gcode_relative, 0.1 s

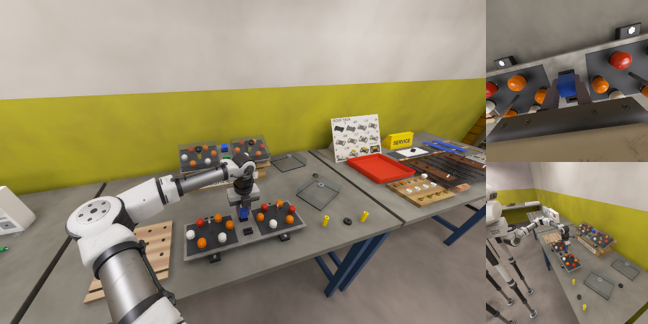R 672 -153 73, 0 0 -100, -1 -100 0, 27. Base. Camera 256 -26 581, 81 -25 -53, -29 -96 0

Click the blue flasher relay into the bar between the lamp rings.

G91 G1 X0.0 Y-0.1 Z-4.3 A0.0 B0.0 C0.0 S19.1
